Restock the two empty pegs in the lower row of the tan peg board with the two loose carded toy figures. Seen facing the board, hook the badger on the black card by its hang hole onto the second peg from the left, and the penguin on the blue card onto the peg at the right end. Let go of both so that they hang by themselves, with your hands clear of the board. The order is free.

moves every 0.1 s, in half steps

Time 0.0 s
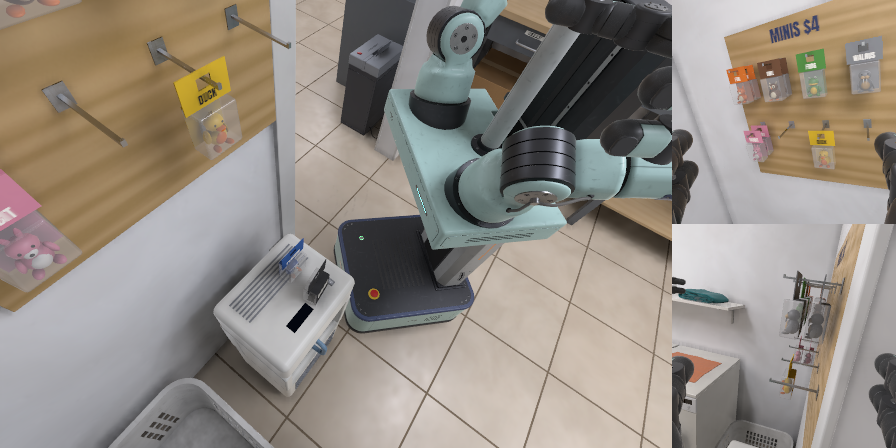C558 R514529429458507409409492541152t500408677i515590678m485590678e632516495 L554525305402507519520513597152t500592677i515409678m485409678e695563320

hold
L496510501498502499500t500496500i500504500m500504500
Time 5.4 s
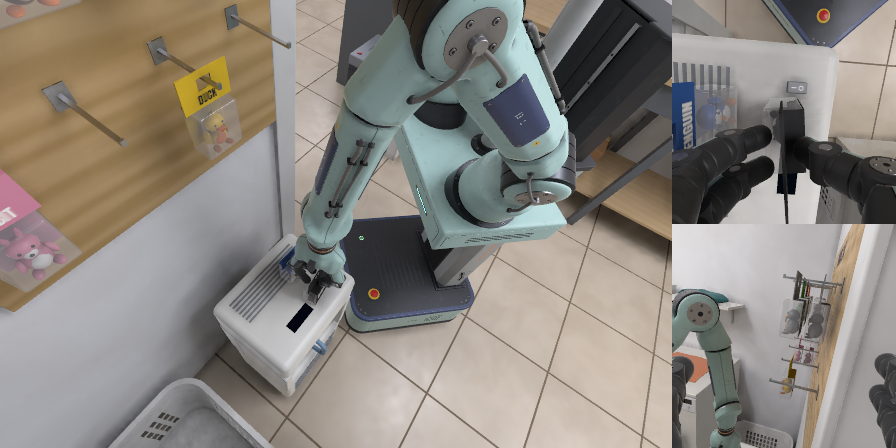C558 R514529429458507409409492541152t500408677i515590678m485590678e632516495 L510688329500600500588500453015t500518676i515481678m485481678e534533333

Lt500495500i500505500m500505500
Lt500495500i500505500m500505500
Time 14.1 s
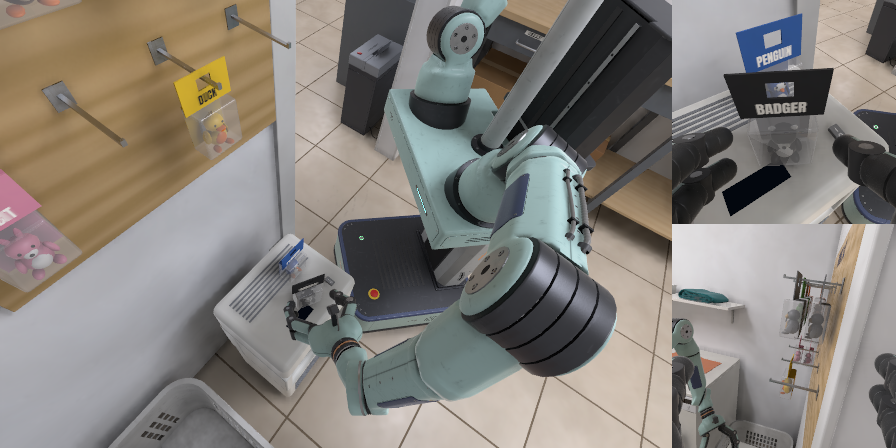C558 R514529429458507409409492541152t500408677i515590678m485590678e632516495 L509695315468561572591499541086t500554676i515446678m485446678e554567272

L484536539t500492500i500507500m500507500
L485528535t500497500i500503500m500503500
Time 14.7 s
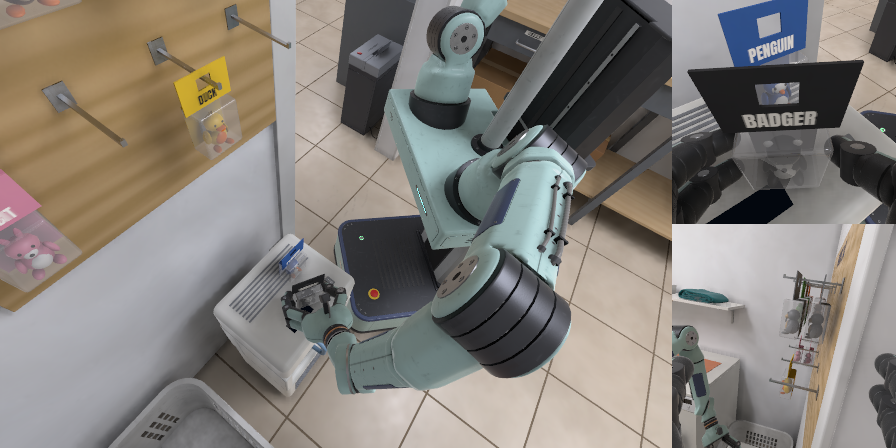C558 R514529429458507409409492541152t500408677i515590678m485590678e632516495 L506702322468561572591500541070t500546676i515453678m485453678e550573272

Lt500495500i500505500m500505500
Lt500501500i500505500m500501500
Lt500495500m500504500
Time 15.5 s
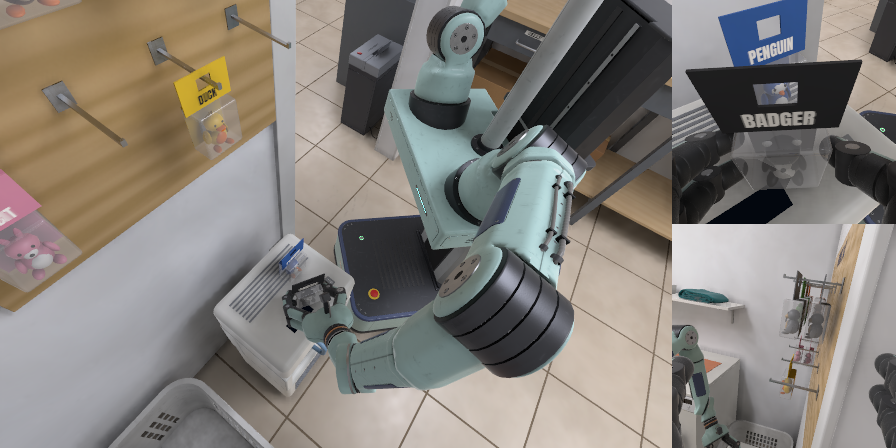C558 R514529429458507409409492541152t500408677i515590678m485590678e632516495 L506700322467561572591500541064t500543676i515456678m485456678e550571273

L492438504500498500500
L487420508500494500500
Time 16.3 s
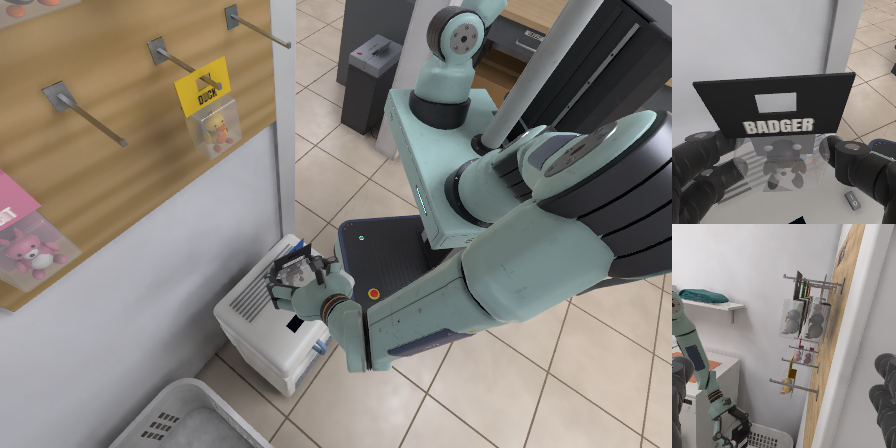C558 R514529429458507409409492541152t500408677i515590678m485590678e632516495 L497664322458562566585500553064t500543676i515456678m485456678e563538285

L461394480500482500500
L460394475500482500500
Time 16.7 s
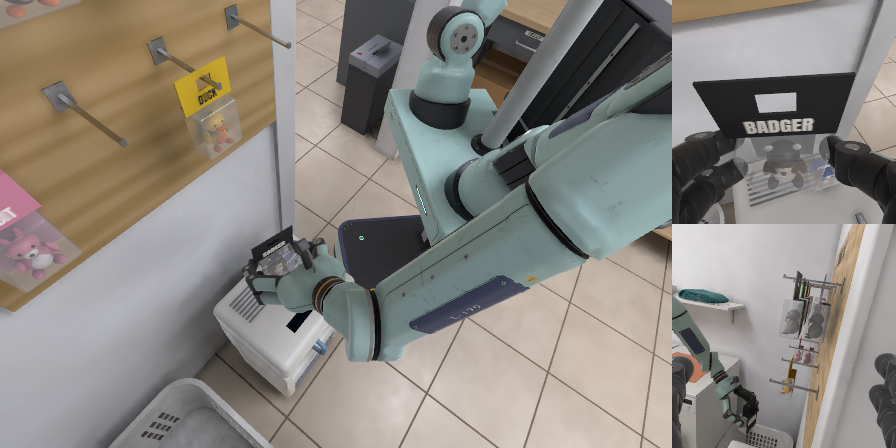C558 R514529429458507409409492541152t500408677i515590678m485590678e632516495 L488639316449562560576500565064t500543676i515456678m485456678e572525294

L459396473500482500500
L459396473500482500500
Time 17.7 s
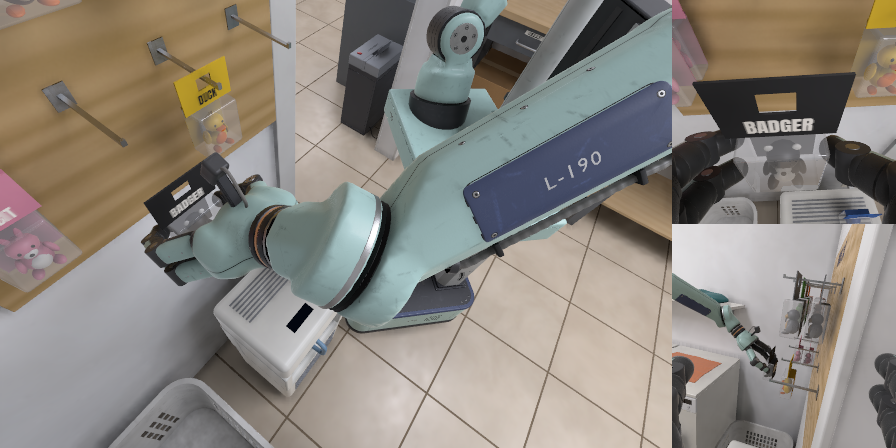C558 R514529429458507409409492541152t500408677i515590678m485590678e632516495 L465590306437562546559499581064t500543676i515456678m485456678e585513307

L461450509
L459454515
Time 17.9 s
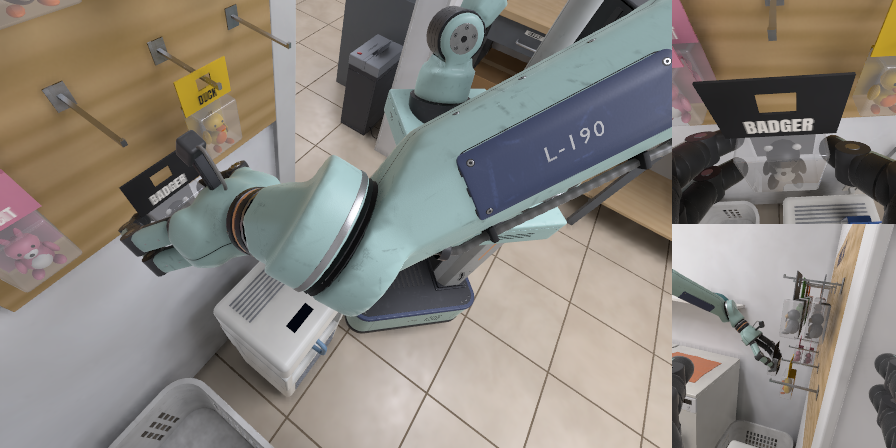C558 R514529429458507409409492541152t500408677i515590678m485590678e632516495 L461584306436562546559499581064t500543676i515456678m485456678e583513307

L462464518
L470476519
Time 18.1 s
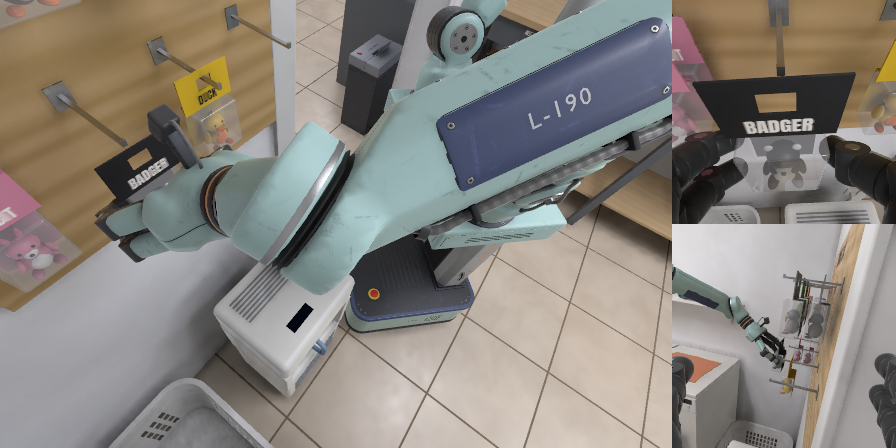C558 R514529429458507409409492541152t500408677i515590678m485590678e632516495 L457580308437562546559499581064t500543676i515456678m485456678e581513308

L485488514
hold
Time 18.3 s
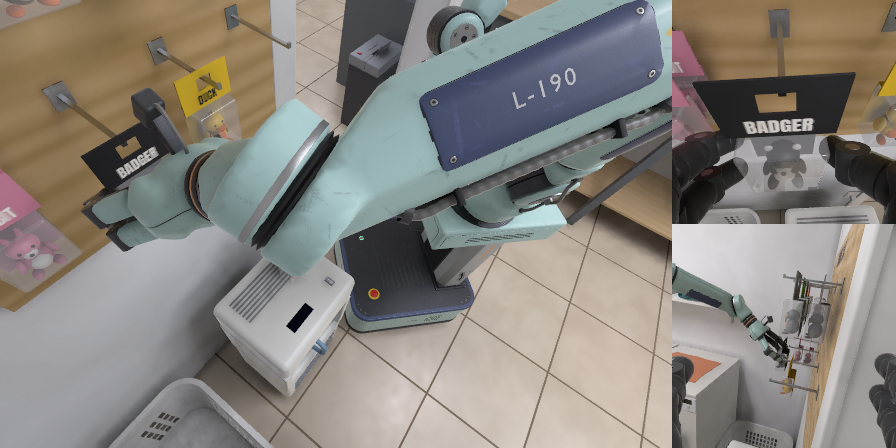C558 R514529429458507409409492541152t500408677i515590678m485590678e632516495 L455579310436562546559499581064t500543676i515456678m485456678e580514308

L500498500
hold
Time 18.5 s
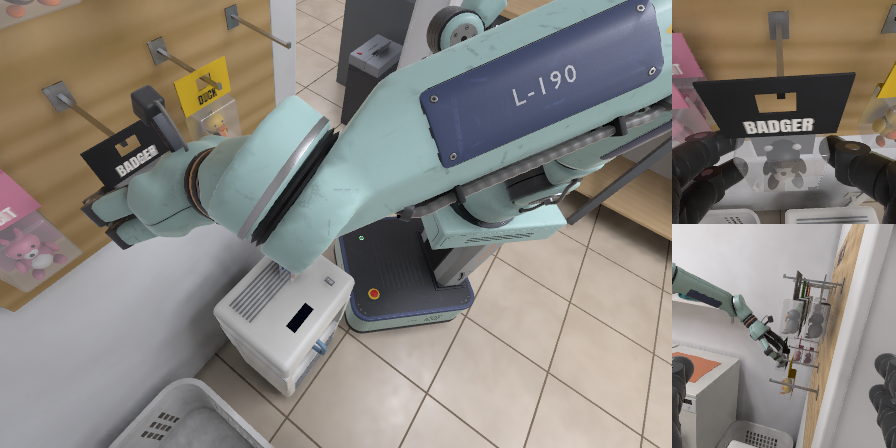C558 R514529429458507409409492541152t500408677i515590678m485590678e632516495 L455578310436561546559500581064t500543676i515456678m485456678e580514308

hold
L494510506499498502500
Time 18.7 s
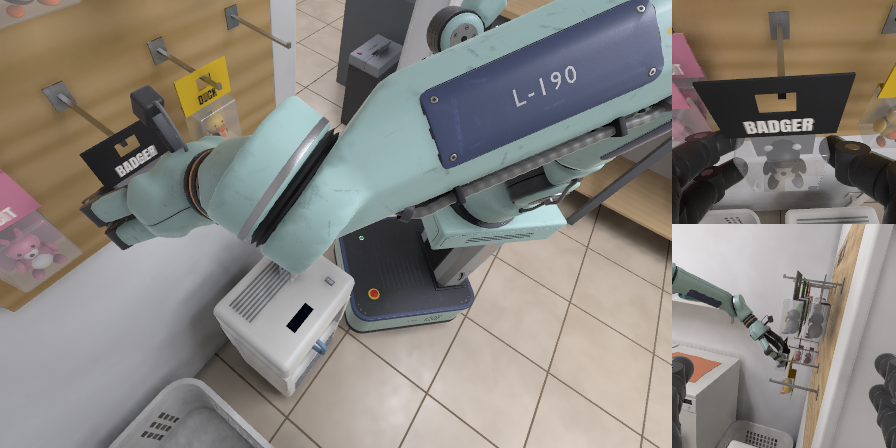C558 R514529429458507409409492541152t500408677i515590678m485590678e632516495 L455579310436561546559500581064t500543676i515456678m485456678e580514308

L489518513499498504500
L486516514
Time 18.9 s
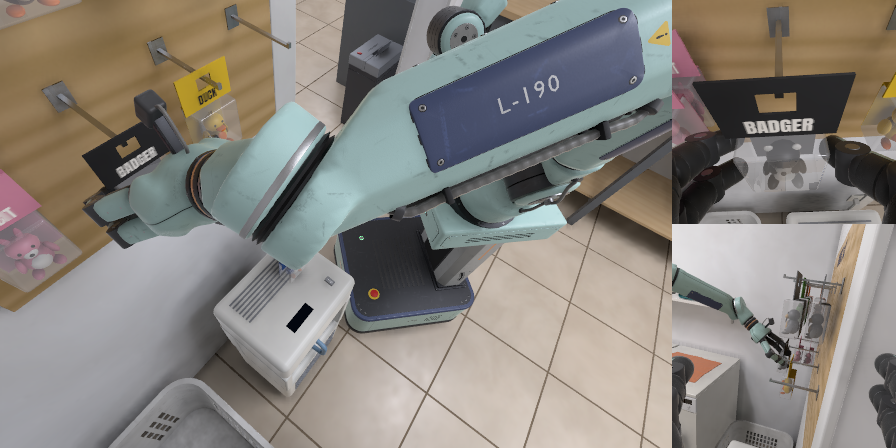C558 R514529429458507409409492541152t500408677i515590678m485590678e632516495 L454581311435561546558501582064t500543676i515456678m485456678e579514308

L485506512
L485500512
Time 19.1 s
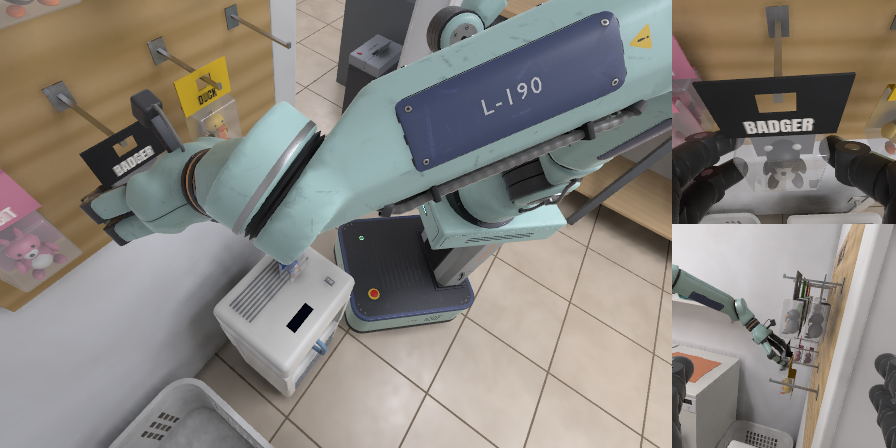C558 R514529429458507409409492541152t500408677i515590678m485590678e632516495 L452581313435561546558501581064t500543676i515456678m485456678e578514308

L482498515
L477500517
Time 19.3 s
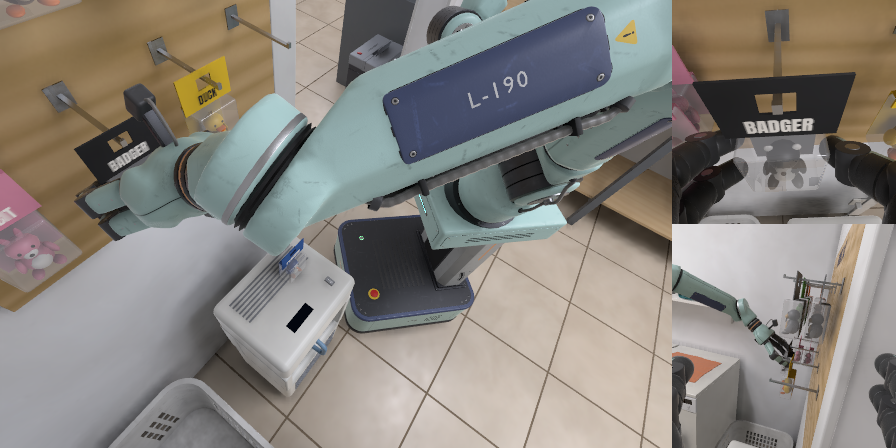C558 R514529429458507409409492541152t500408677i515590678m485590678e632516495 L450581314435561546558501582064t500543676i515456678m485456678e577514309

L474504519
L478506515
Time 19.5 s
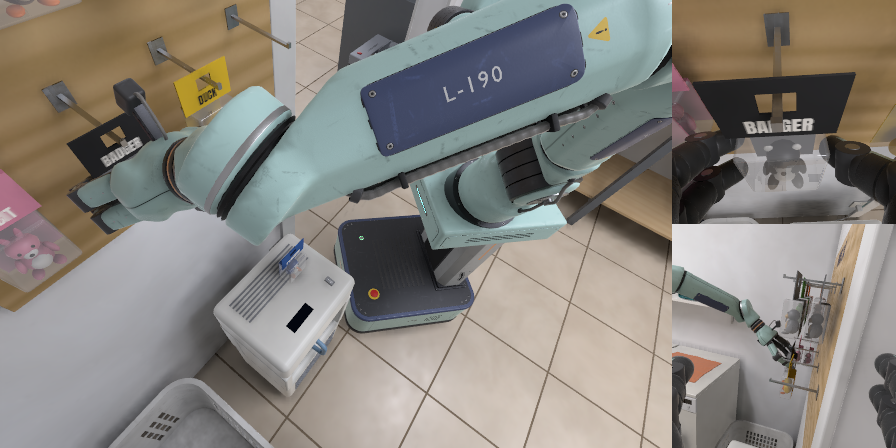C558 R514529429458507409409492541152t500408677i515590678m485590678e632516495 L447582316435561546558501581064t500543676i515456678m485456678e575515309

L483506513
L488508509
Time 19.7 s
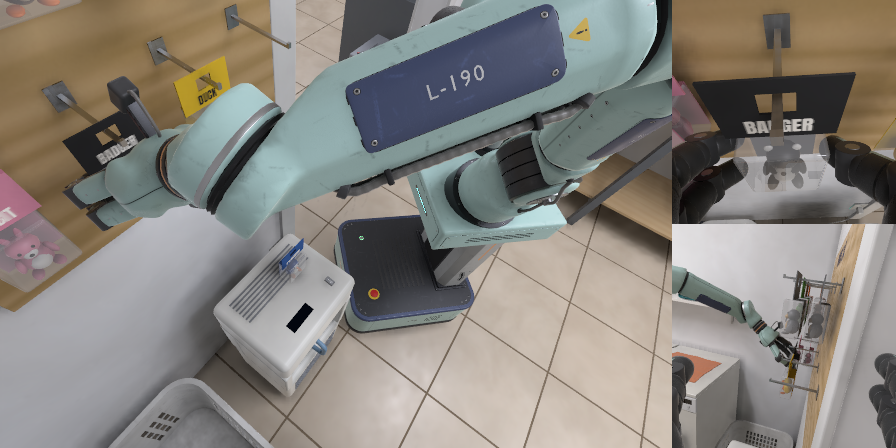C558 R514529429458507409409492541152t500408677i515590678m485590678e632516495 L446583317435561546558501581064t500543676i515456678m485456678e573515309

L494506504
hold
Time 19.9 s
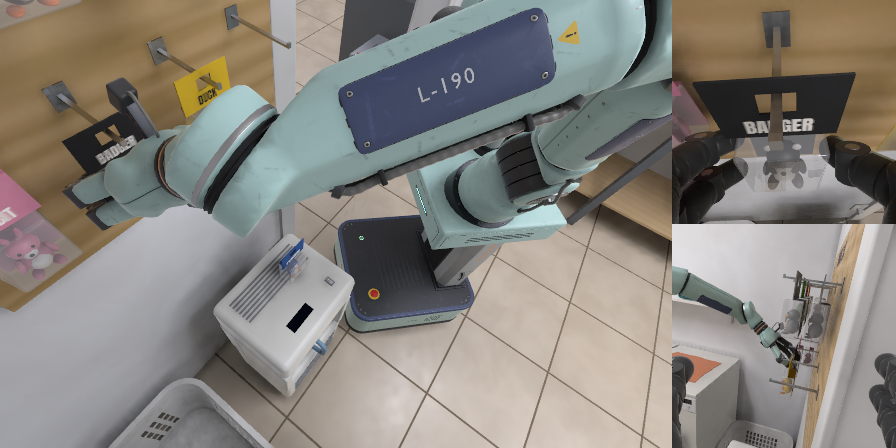C558 R514529429458507409409492541152t500408677i515590678m485590678e632516495 L445583318435561546558501582064t500543676i515456678m485456678e572516309

L500500500
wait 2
Lt500490498i500509499m500509499
Lt500500499i500501500m500501500
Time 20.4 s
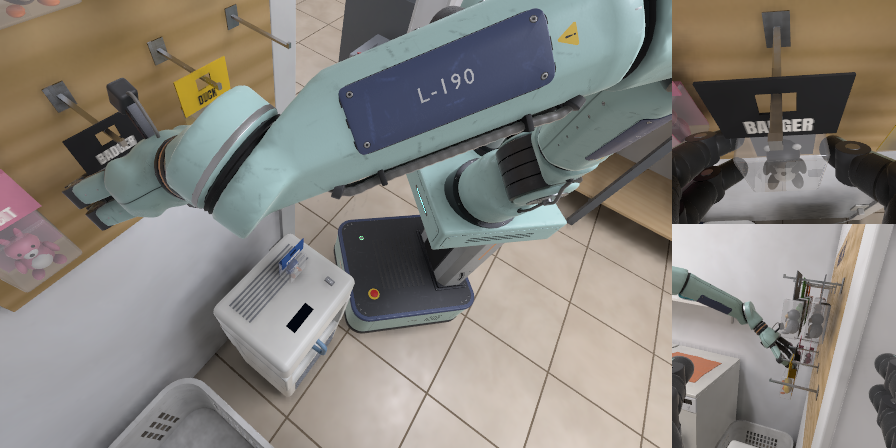C558 R514529429458507409409492541152t500408677i515590678m485590678e632516495 L445583318435561546558501582065t500543676i515456678m485456678e572516309

Lt500501500i500499500m500499500
hold
Lt500499500i500499500m500499500
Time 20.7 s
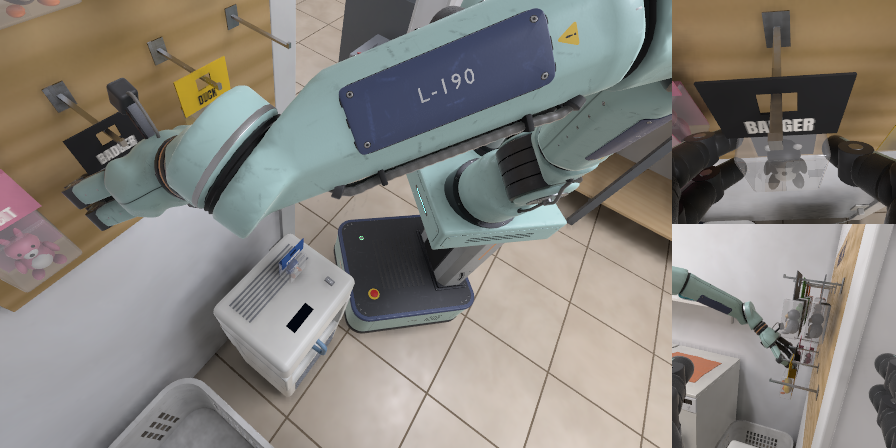C558 R514529429458507409409492541152t500408677i515590678m485590678e632516495 L445583318435561546558501582068t500545676i515455678m485454678e572516309

Lt500501500i500499500m500499500
Lt500504500i500495500m500495500
Lt500506500i500495500m500495500
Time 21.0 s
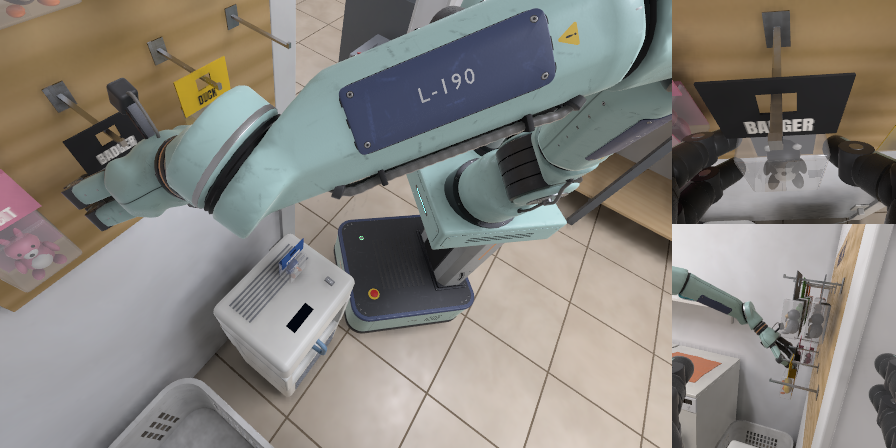C558 R514529429458507409409492541152t500408677i515590678m485590678e632516495 L445583318435561545558501582069t500546676i515454678m485454678e572516309

Lt500504500i500497500m500497500
Li500501500m500501500
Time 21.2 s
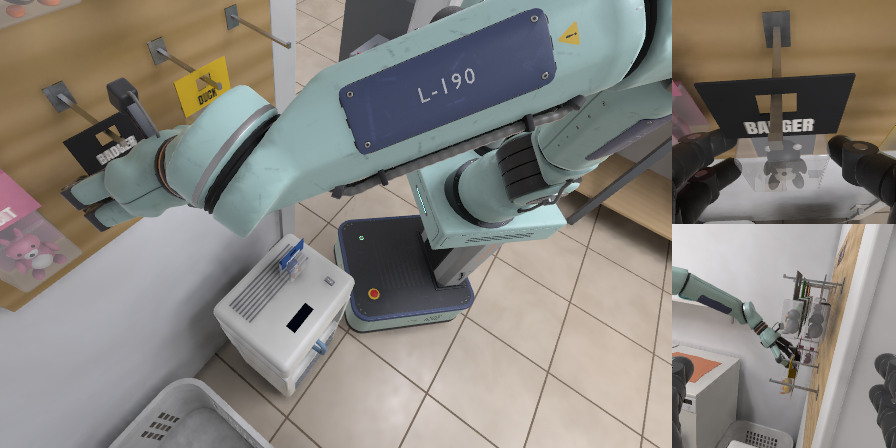C558 R514529429458507409409492541152t500408677i515590678m485590678e632516495 L445583318435561545558501582077t500550676i515450678m485450678e572516309

L506500494t500503500i500498500m500498500
L520502486t500506500i500494500m500494500
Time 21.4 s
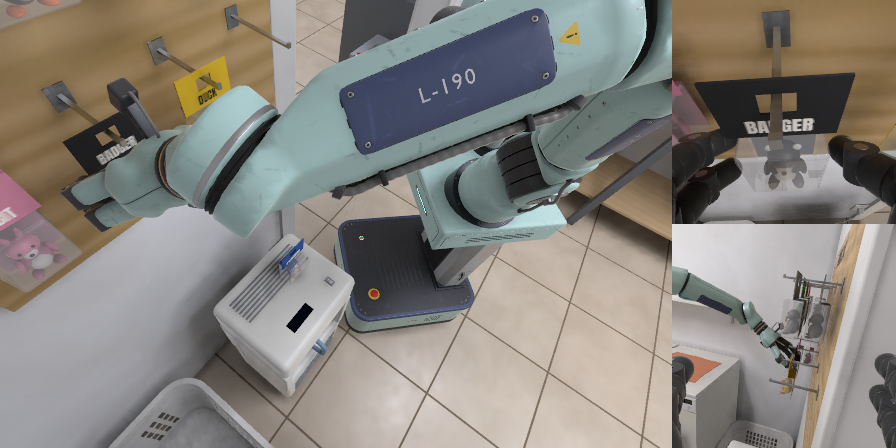C558 R514529429458507409409492541152t500408677i515590678m485590678e632516495 L445583317435561545558501582078t500551676i515451678m485450678e573516309

L537502475t500508500i500492500m500492500
L551504465
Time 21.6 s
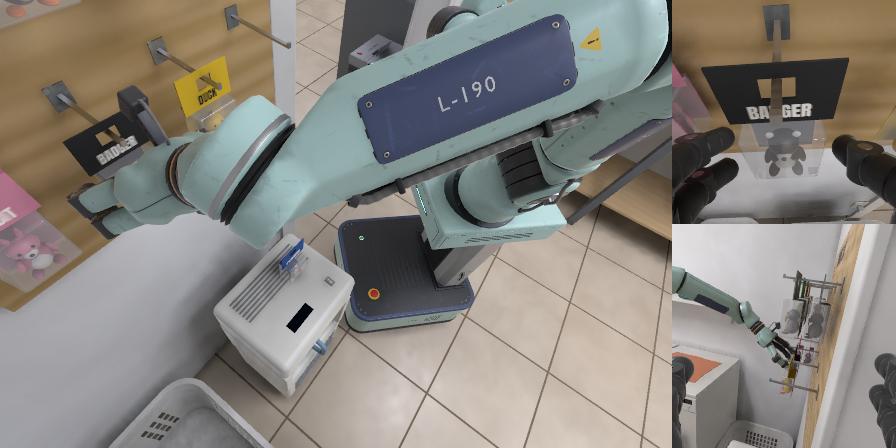C558 R514529429458507409409492541152t500408677i515590678m485590678e632516495 L449584315435561545558501582087t500555676i515446678m485446678e575515308

L557508459
L558516455
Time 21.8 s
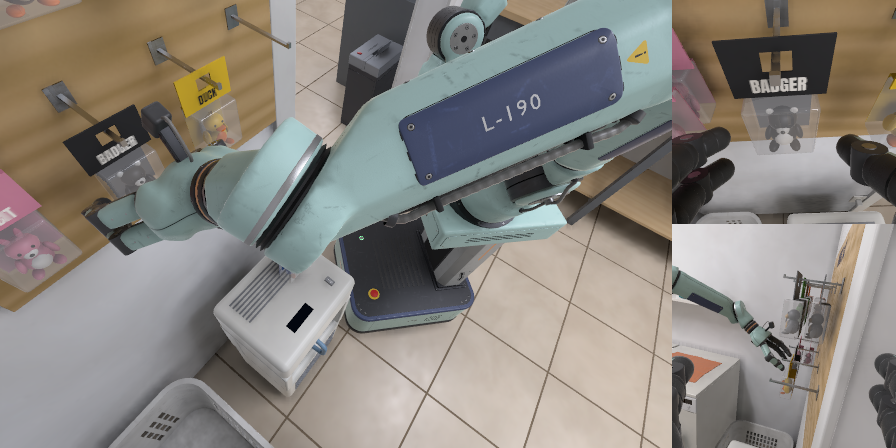C558 R514529429458507409409492541152t500408677i515590678m485590678e632516495 L455584310434561545558501582092t500558676i515443678m485443678e580514308

L552520461
L543520469
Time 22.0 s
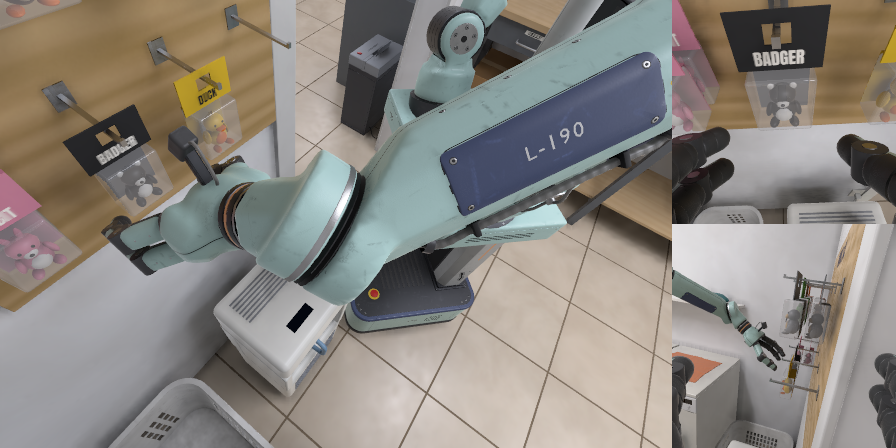C558 R514529429458507409409492541152t500408677i515590678m485590678e632516495 L461586306434560545558501582093t500558676i515443678m485443678e583513307

L528516480
hold
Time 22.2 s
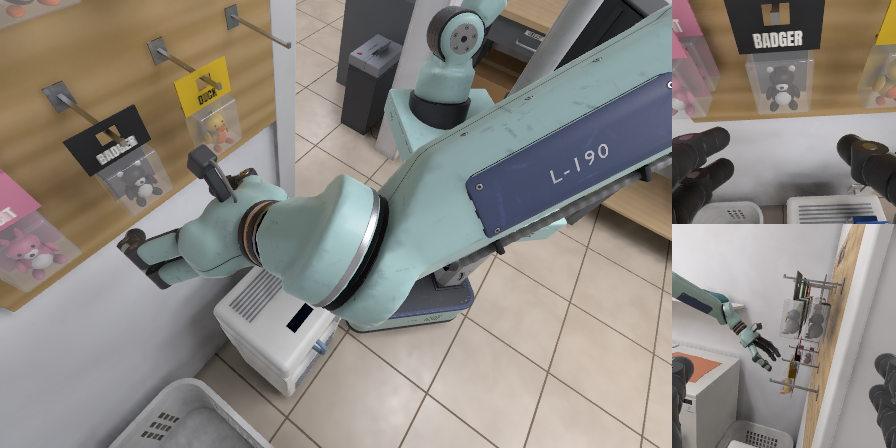C558 R514529429458507409409492541152t500408677i515590678m485590678e632516495 L464588304434560545558501582093t500558676i515443678m485443678e585513306

L503502499
hold
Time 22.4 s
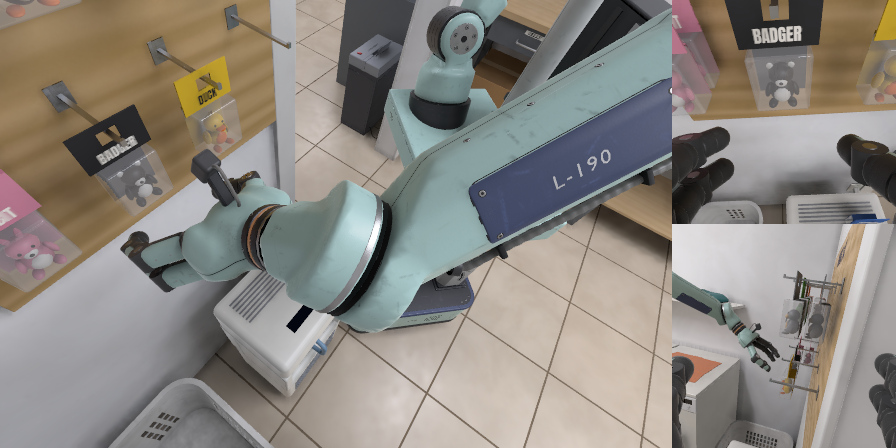C558 R514529429458507409409492541152t500408677i515590678m485590678e632516495 L464588304435561546558501582093t500558676i515443678m485443678e585513306

hold
L511512504
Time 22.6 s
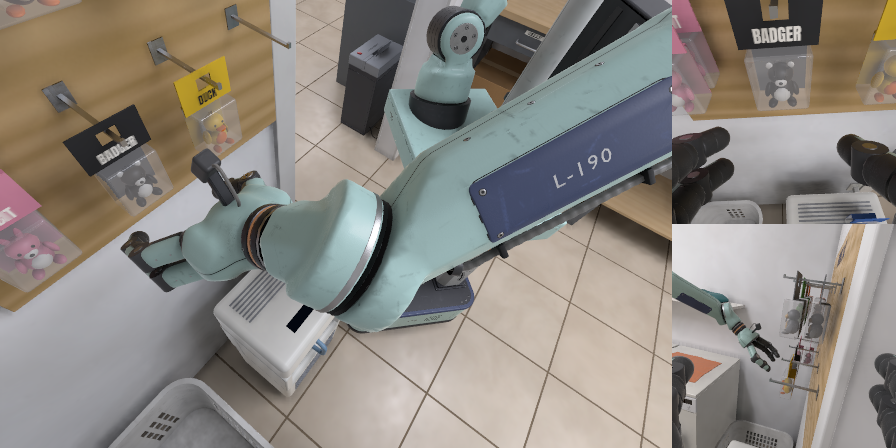C558 R514529429458507409409492541152t500408677i515590678m485590678e632516495 L465588304435561546558501582093t500558676i515443678m485443678e585513306

L522530510
L539548516
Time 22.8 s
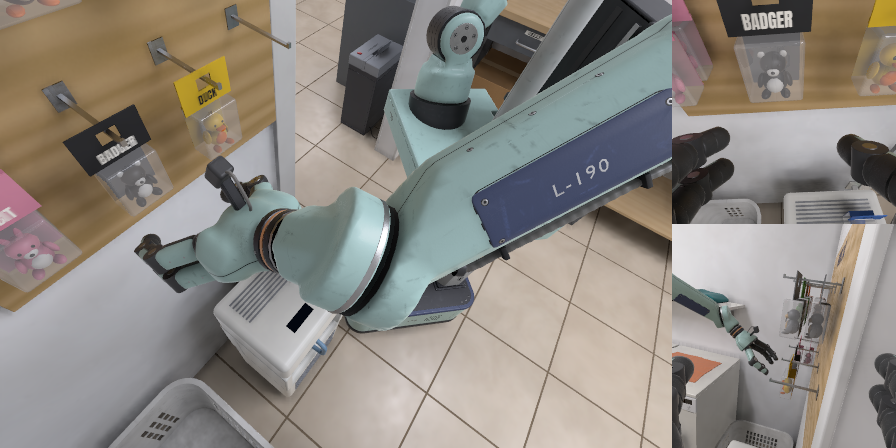C558 R514529429458507409409492541152t500408677i515590678m485590678e632516495 L467592305435561546558501582093t500558676i515443678m485443678e586513306

L551562522
L563574526
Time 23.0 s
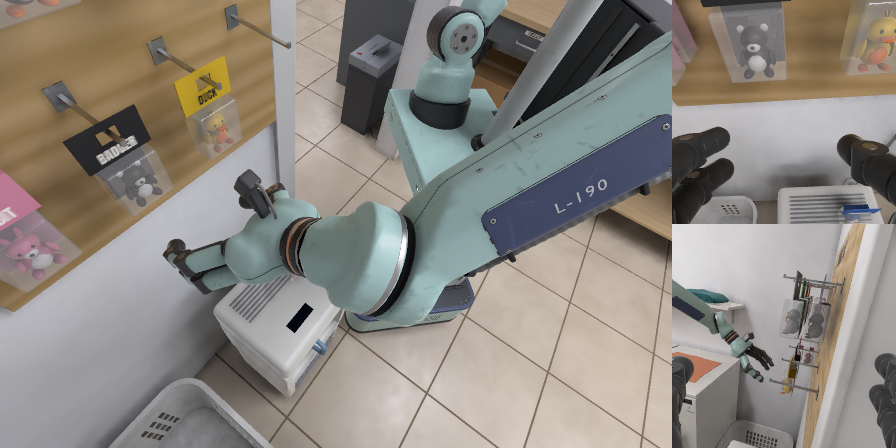C558 R514529429458507409409492541152t500408677i515590678m485590678e632516495 L473599307435560545558501582093t500558676i515443678m485443678e588512306

L566580530
L568582528
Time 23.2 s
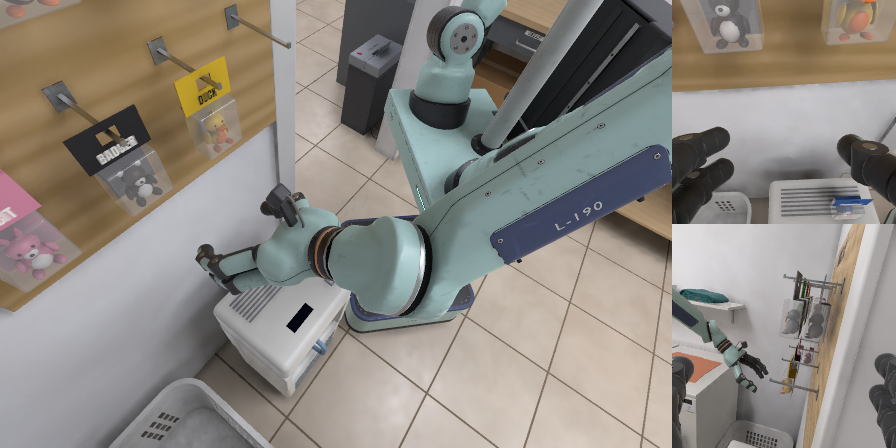C558 R514529429458507409409492541152t500408677i515590678m485590678e632516495 L480608311434560545558501582093t500558676i515443678m485443678e591512306

L568584528
L568584528
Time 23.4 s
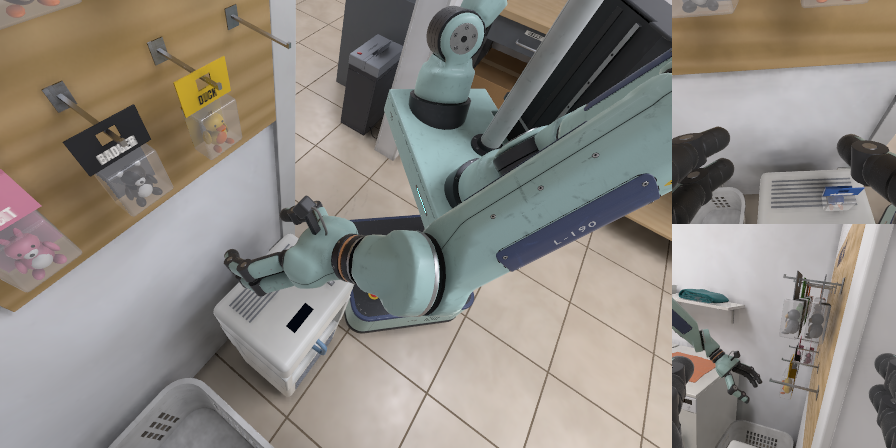C558 R514529429458507409409492541152t500408677i515590678m485590678e632516495 L488617313434560545558501582093t500558676i515443678m485443678e592512306

L567582528501502498500
L567582528
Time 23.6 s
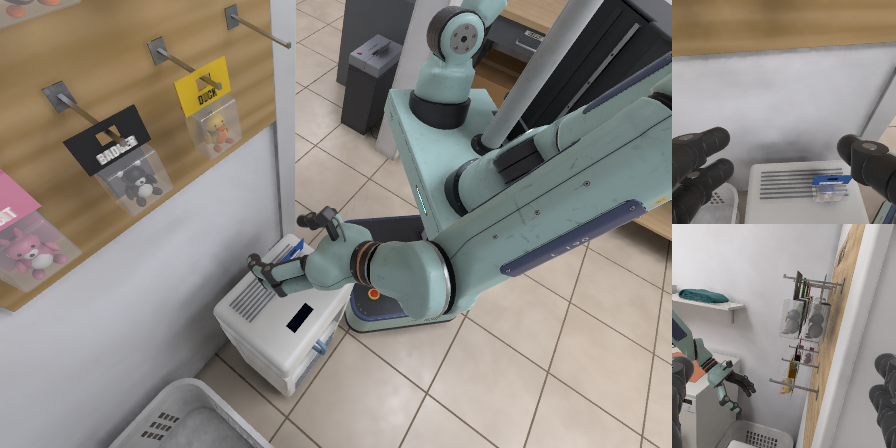C558 R514529429458507409409492541152t500408677i515590678m485590678e632516495 L494625316435560546558501581093t500558676i515443678m485443678e591513304

L567584528
L567584528499500497500
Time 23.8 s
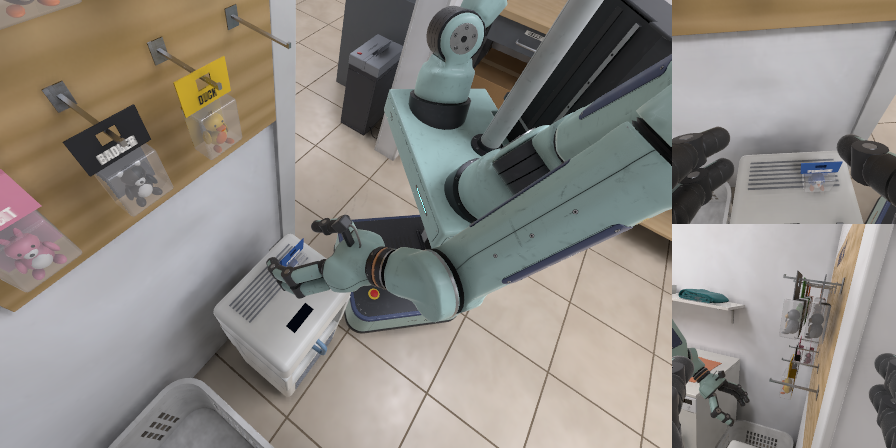C558 R514529429458507409409492541152t500408677i515590678m485590678e632516495 L501634319435561546558501581093t500558676i515443678m485443678e590514302

L564586529
L558590529e448538462
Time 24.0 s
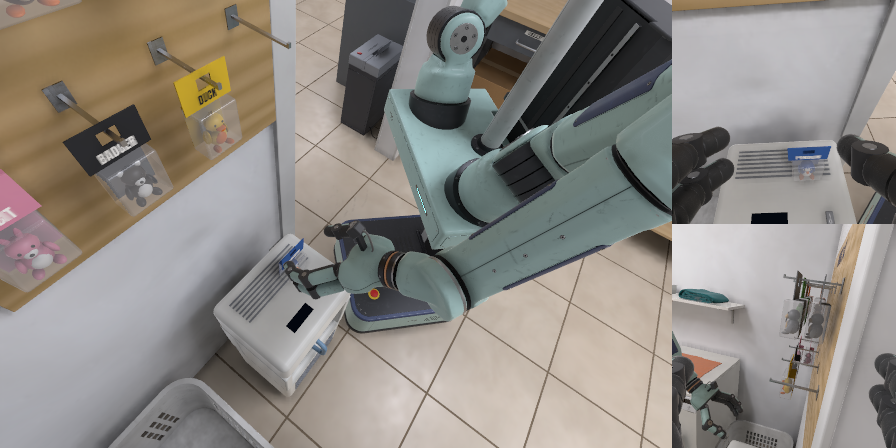C558 R514529429458507409409492541152t500408677i515590678m485590678e632516495 L508643323435561546558501582093t500558676i515443678m485443678e587517299

L548596527501502498500
L534602525
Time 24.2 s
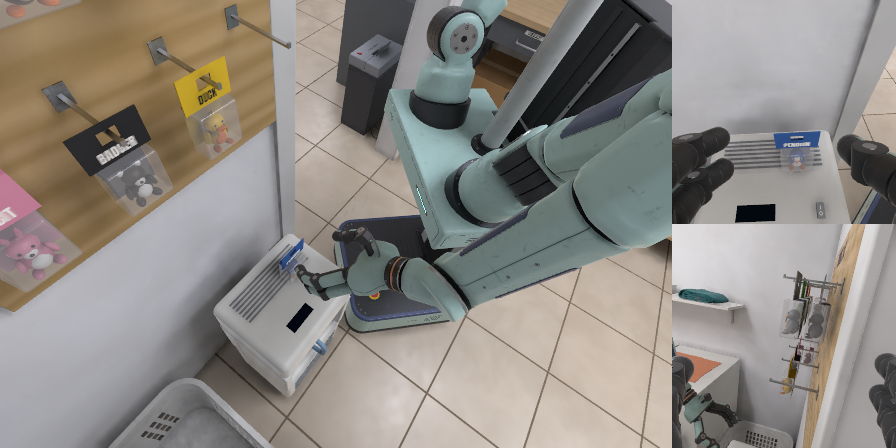C558 R514529429458507409409492541152t500408677i515590678m485590678e632516495 L513653325436561546558500581093t500558676i515443678m485443678e579522294

L522604523
L508602520
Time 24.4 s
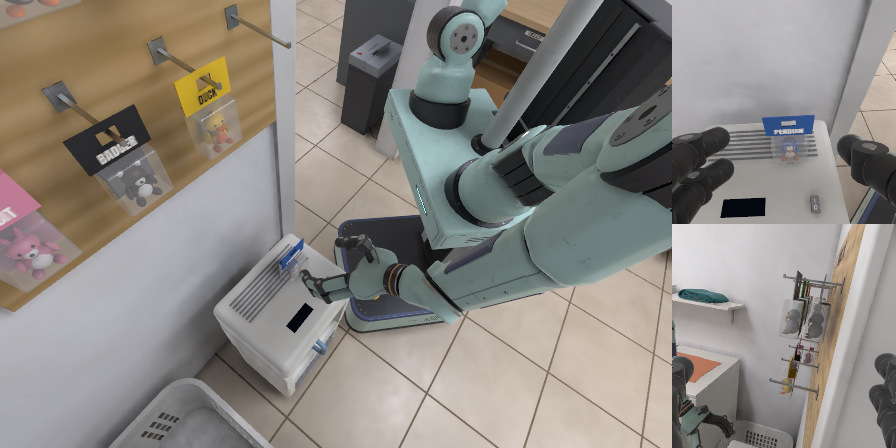C558 R514529429458507409409492541152t500408677i515590678m485590678e632516495 L514664328436561547559500581093t500558676i515443678m485443678e571531287

L498594518
L493576513
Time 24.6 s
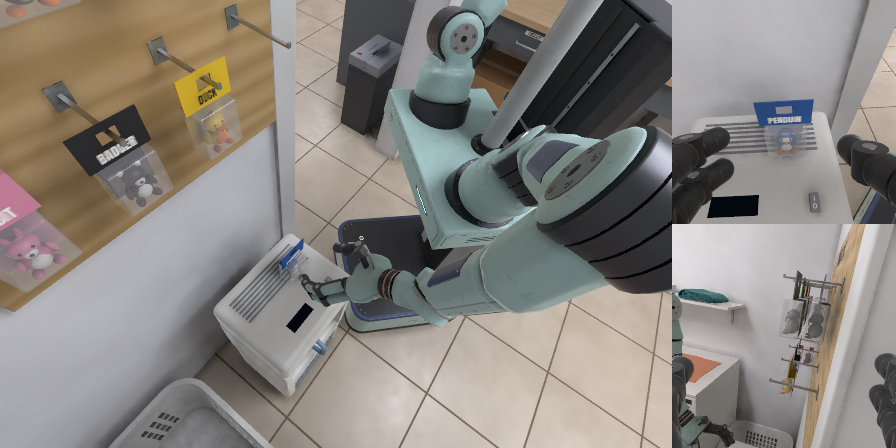C558 R514529429458507410409492541152t500408677i515590678m485590678e632516495 L514674329436561547559500581093t500558676i515443678m485443678e563542282

L492552510
L494528504
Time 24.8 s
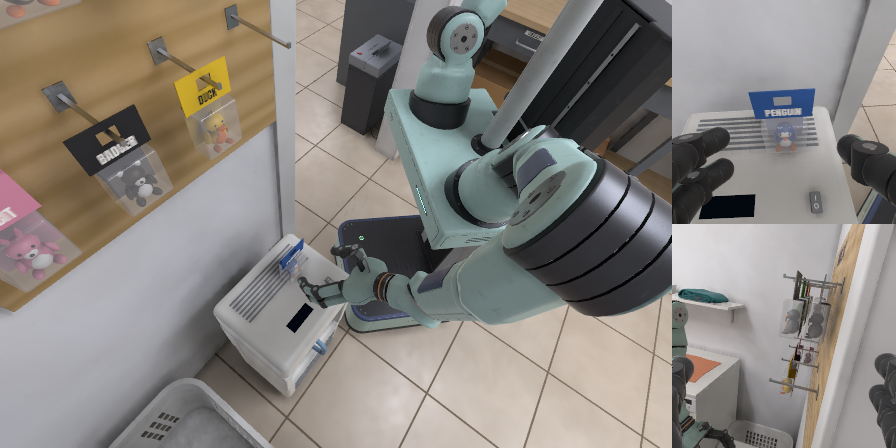C558 R514529429458507409409492541152t500408677i515590678m485590678e632516495 L513678330436561547559500581093t500558676i515443678m485443678e558548280

hold
hold
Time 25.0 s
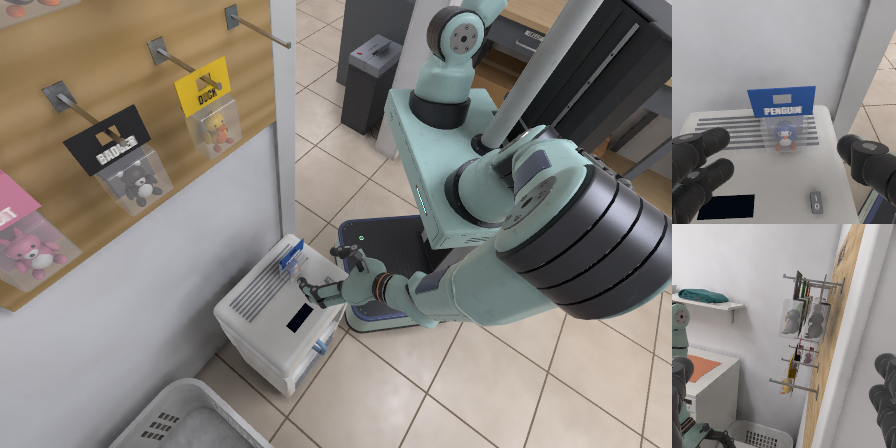C558 R514529429458507409409492541152t500408677i515590678m485590678e632516495 L513679330436561546559500581093t500558676i515443678m485443678e557550279

hold
L491514507
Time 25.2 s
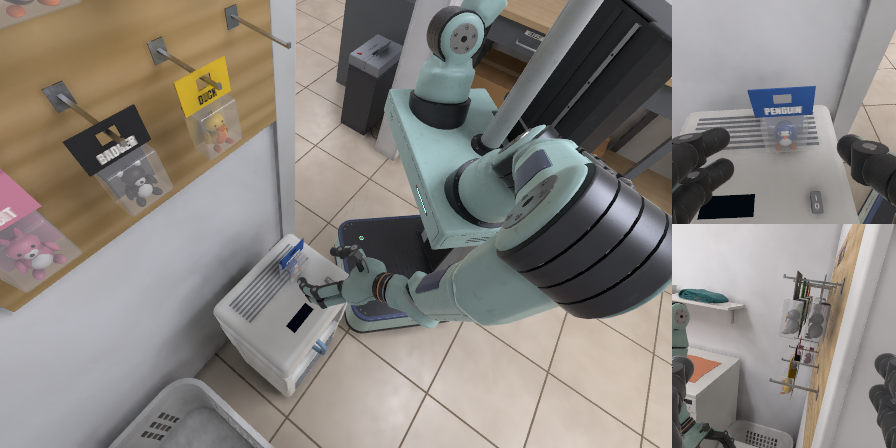C558 R514529429458507409409492541152t500408677i515590678m485590678e632516495 L513679330436561546559500581093t500558676i515443678m485443678e557549280

L480532514
L469552523
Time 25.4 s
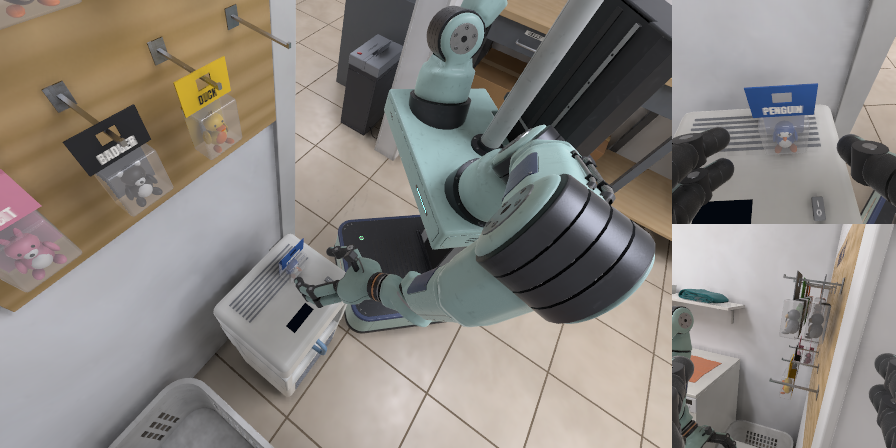C558 R514529429458507409409492541152t500408677i515590678m485590678e632516495 L511682332436561546559500581093t500558676i515443678m485443678e554553279

L463562527t500498500i500502500m500502500
L462560529i500501500m500501500
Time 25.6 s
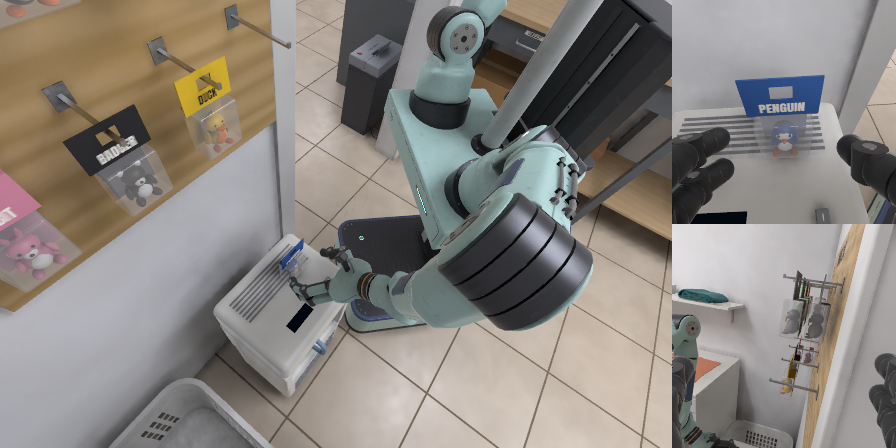C558 R514529429458507410409492541152t500408677i515590678m485590678e632516495 L506690335436561547559500581092t500558676i515444678m485443678e548560280

L463550527t500493500i500505500m500505500e456554510
L465544528t500499500i500501500m500501500e462546512
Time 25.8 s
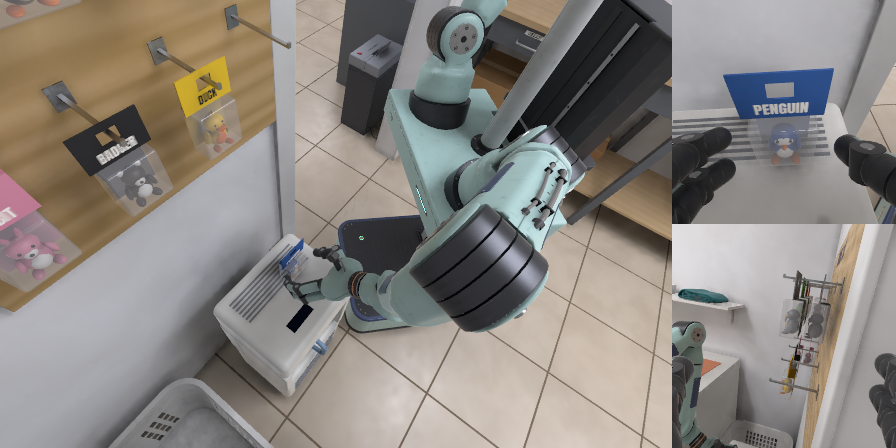C558 R514529429458507410409492541152t500408677i515590678m485590678e632516495 L502695338436561547559500581086t500554676i515446678m485445678e543566281

L465540526t500498500i500502500m500502500
L468532525t500491500i500507500m500507500
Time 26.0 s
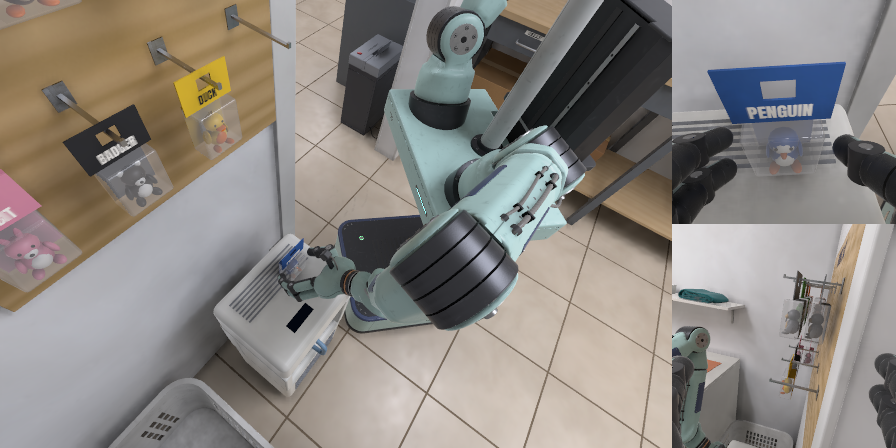C558 R514529429458507409409492541152t500408677i515590678m485590678e632516495 L498699341436561547559500581086t500554676i515446678m485446678e539571282

L474524519t500497500i500503500m500503500
L486514510t500495500i500505500m500505500
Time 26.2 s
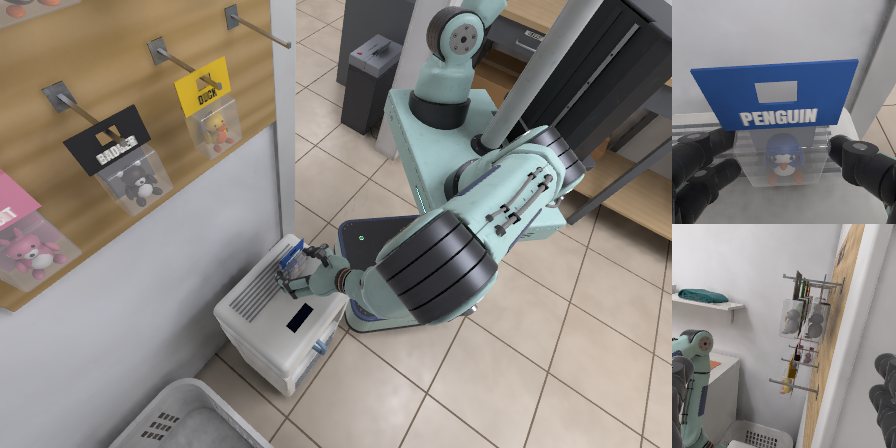C558 R514529429458507409409492541152t500408677i515590678m485590678e632516495 L496702343436561547559500581077t500550676i515450678m485450678e536574284

Lt500495500i500505500m500505500
L500500500t500495500
